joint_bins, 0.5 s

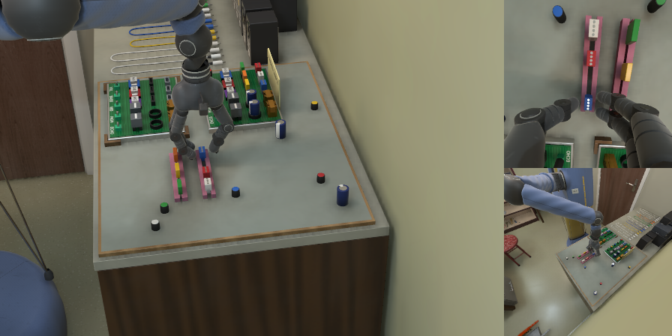R joints 111 33 -121 108 -67 10 -27, 741 -171 48, 0 0 -100, -99 -15 0, 29, tips 0 -27 177, 15 25 178, -15 25 178. Torso joints 607. Base. Camera 878 -1715 1112, -1 81 -59, 100 0 -3

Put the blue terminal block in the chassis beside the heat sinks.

127 128 128 128 128 127 128 32 128 133 128 128 124 128 128 124 128 128 128 128 128
